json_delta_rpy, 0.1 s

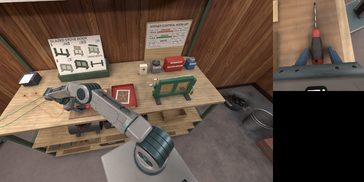R 603 278 25, -17 -48 -86, -94 34 -1, 56. Base. Head -28 50. Camera -8 113 778, 57 -30 -77, -47 -88 0

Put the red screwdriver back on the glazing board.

{"arm": {"position": {"x": -0.1, "y": -0.2, "z": 2.0}}}
